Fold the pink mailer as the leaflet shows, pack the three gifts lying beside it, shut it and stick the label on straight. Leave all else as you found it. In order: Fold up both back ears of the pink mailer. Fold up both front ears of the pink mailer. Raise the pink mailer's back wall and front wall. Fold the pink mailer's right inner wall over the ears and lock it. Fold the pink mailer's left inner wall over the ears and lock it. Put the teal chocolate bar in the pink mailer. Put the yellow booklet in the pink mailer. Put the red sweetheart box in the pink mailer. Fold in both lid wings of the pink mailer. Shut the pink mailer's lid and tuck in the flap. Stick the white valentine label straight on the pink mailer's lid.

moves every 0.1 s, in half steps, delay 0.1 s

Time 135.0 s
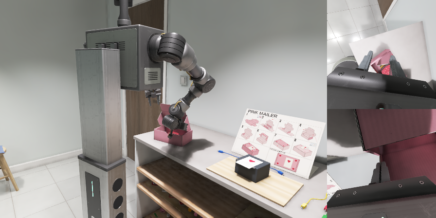C511 R546601588552539576418499557002e565519547 L491567625508592539596483521049e459463630

L546470515464436493500
L554484504464436493500
L568498486468440495500
L583506467472446495500e545528479
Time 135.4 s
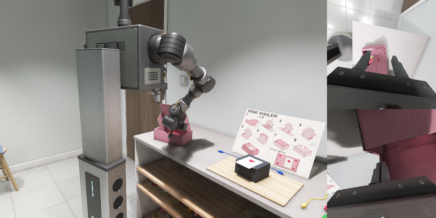C511 R546601588552539576418499557002e565519548 L501562627500599516576490565059e453460633

L590514449478460497500
L586518443484472497500
L566516452490484498500
L543510469496490498500
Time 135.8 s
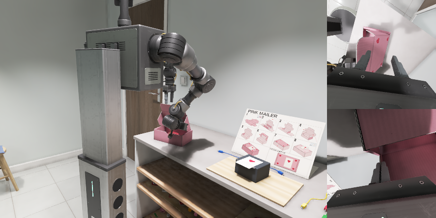C511 R546601588551539576417499556002e565519548 L520565617499600501555500583059e466468626

L517506475498496498500
L495506474
L481510469
L473516461
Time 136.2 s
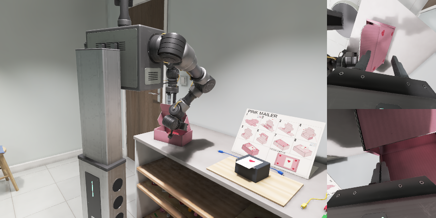C511 R546601588551539576417499556002e565519548 L521566612500600500553500584059e468470624

L473530459
L477544463e502526500
L483556475
L489562484
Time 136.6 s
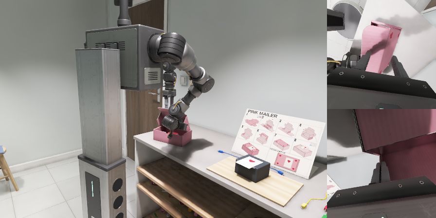C511 R545601588551538577417498556002e564519548 L517572605500600500553500585059e467473626

L498566496
L506564510500500500495
L511556518
L515546522500500500484
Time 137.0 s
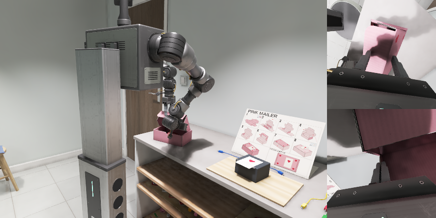C511 R545601588551539577417498556002e564518548 L517584605500600499553501585059e468482625

L515534522504500498500
L509532516508500496490
L509524516514500492500
L504520512518500489497
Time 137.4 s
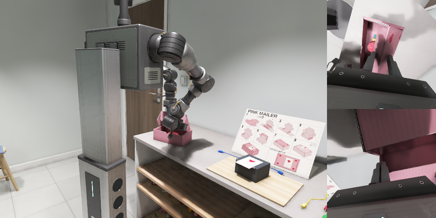C511 R545602588551539577417498556002e564518548 L519588608502600504553496585034e470486623

L504516510514500490500
hold
hold
hold
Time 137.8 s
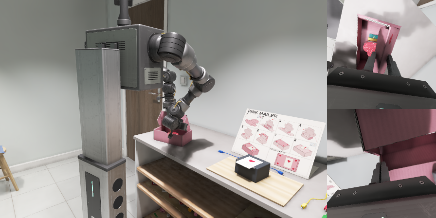C511 R545601588551540576417498556002e565518548 L520590610508599511553486584032e469487624

hold
R502500500502500500514
hold
hold
hold
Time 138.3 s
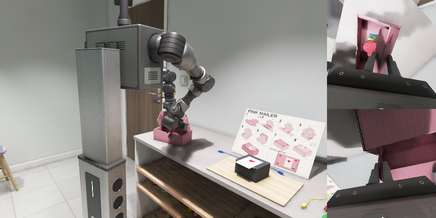C511 R546601588551539577417498556016e564518548 L520590610508599511553486584032e469487624

R498500498
R492494488
R483488475
R471476457
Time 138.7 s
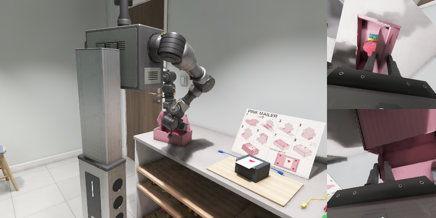C511 R544600586551539577417498556016e565519548 L520590610508599511553486584032e469487624

R468468441498500500500
R490468432496500498500
R512474434494496498506e537500471 L498506502504500500500
R522488447484490499500e545490469 L496512496510500496500
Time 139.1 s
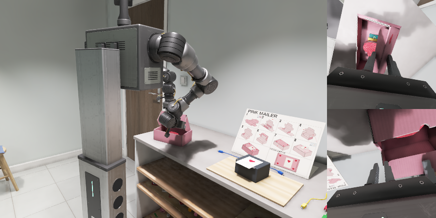C511 R541595574551541576417499556016e568520544 L520590610508599511553486584032e469487624

R521500463474486497500e549482468 L492520492518500489500e508508492
R517508475466482497500e549480466 L488528486526500485500
R513512482464480497500e545480467 L487530484531500481500
R513512482464480497500 L485532484533500481500
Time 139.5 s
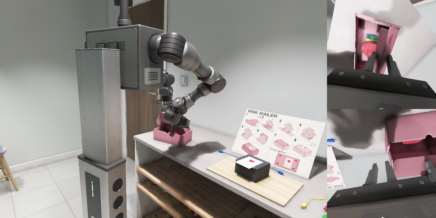C511 R545595567543553572412510546022e577517538 L519593607516595525551470581032e471488622

R513512482466482497506 L488534486533500481500e519562467
R511512482466482497500 L490536488531500481500e509582468
R511512480466482497500 L490534488527500481508e505582466
R509512480468480497500 L490532488518500487500
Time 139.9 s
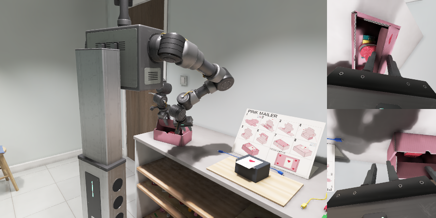C511 R547597563536569563407522530028e586513531 L517599604529584546545446571032e474499616

R507510480470482499505e546552368 L490528488506500496518
R504506486476484499500e529582349 L492520490496500504500
R509504484484488497500e506582366 L494512494490500508497
R502498492488486496500e479578405 L496508494486500510500
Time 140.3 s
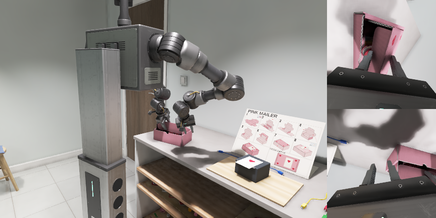C511 R549599559530580552405527514033e594522507 L515603602531582549544442569050e475507612

R500498494490488496500e457588411 L494506496484500511500
R510500486488488496500e441590418 L494508494482500511512
R519504469482482493500e450568446 L490510490476500515500
R525504457480476491500e489512484 L490510486471498521516
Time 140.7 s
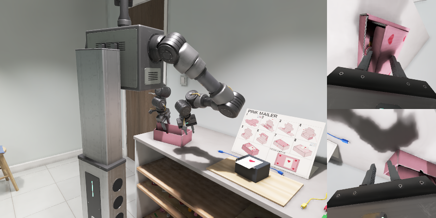C511 R550600556527584547405530502033e587540488 L514604600525588539547453575058e473505615

R521504455482470489500e530468485 L490508488467498523500
R519506453484468489500e549452456 L492508488465500521507
R517506453490470490500e539454413 L492506490469500519500
R513502456496472492500e524460387 L494504490473500517500
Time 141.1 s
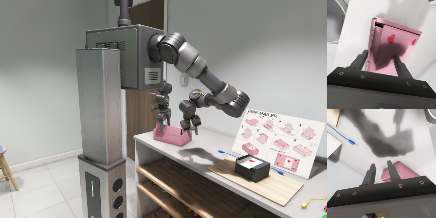C511 R554601546524588542410536476033e591535477 L512605598511598517552480583074e468502621

R513498458500472492500e512466380 L492508490476500515506
R513494460502472492500e500470386 L494512490478500513500
R515492462502472492500 L494520490482500513500
R517494457504470490500 L494522492486500508500
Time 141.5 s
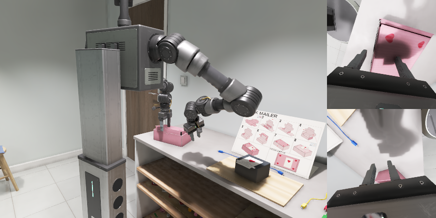C511 R557601538521587545417540461033e593531460 L512607596503600504553495585081e467503621

R516496451504466490500 L496524494
R520498439504464486500 L496518496
R524496433505464484500
R529498421505470480500 L496500498
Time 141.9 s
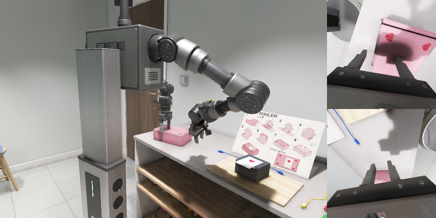C511 R561601525516584551434548442033e591521439 L511610596501600501553499585081e467506620

R537496411509478476500 L496492498
R545496407511490472500 L498482500
R551494408515504468500 L500474500
R553494414515516468500 L500470500
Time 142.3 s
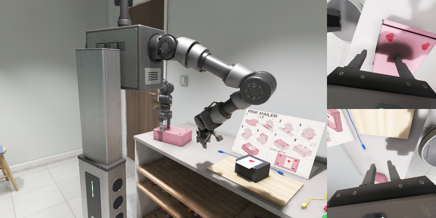C511 R568600510523578558448560439033e589513429 L511608595501600500553500585080e467505621

R551494420517524469500 L500470500
R550492424517526471500 L500470502
R548492426517526471500 L498472502
R546494427517526471500 L498472502
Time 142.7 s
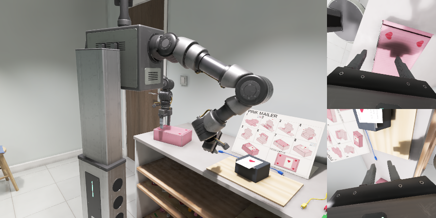C511 R578598493547564561455576454033e582514421 L511602595500600500553500585080e467501623

R546494427517526471500e447530466 L500470500
R546492425517526473500e437526458 L500470502
R546494423517526473500e431526456 L502472506500500502488
R544510437515524476500e429534464 L504474514
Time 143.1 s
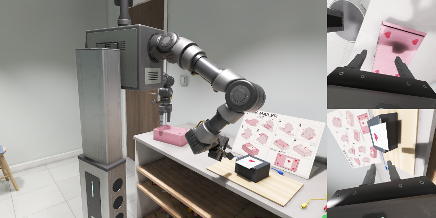C511 R588596478567546558464589471033e573519414 L511596596500600500553500585080e466497624

R541532457511518482500e431544478 L507478524500500500465
R533542479508512490500e442542488 L511488546502500498500
R520538495e456534495 L516500568502500498460
R508524504e474518497 L519510581502500498471
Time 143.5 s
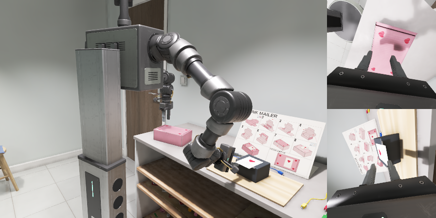C511 R596602470577534553472594481033e560526409 L513592602501600501553499585044e466493625

R502512504 L521514581502500498476
L516512568
L514510548
L509506526
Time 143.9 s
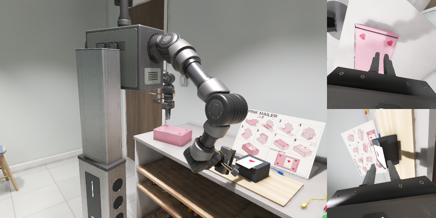C511 R596604471578534553472594481033e557528408 L516594617501600501553498585013e464493626

hold
hold
hold
R510504504
